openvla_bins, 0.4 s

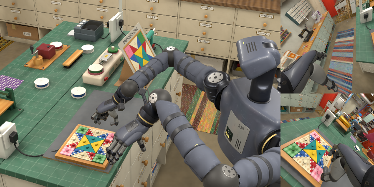R -153 140 1764, -2 83 56, -99 -9 10, 25, tips 17 19 107, 17 75 108, 6 44 73, -10 42 63, -22 39 58. L -44 195 1315, -1 83 56, 94 -19 30, 96, tips 15 12 123, 21 -106 124, 4 -106 125, -13 -107 122, -28 -104 102. Camera 2064, 1 -83 -56

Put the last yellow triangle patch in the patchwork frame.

165 75 134 128 151 143 67 128 128 127 128 128 128 128 128 129 128 128 130 128 128 129 128 128 128 128 128 128 255 128 128 128 128 128 128 128 128 128 128 128 128 128 128 128
